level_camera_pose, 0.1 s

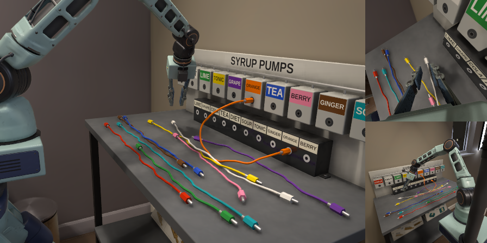R -18 244 1184, -10 86 49, 98 1 18, 27. Base. Camera 1221, 1 27 96, 100 -2 0
R496561546490586549598501518027 B500500500

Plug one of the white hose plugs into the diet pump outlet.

R498567541490587549598500521027
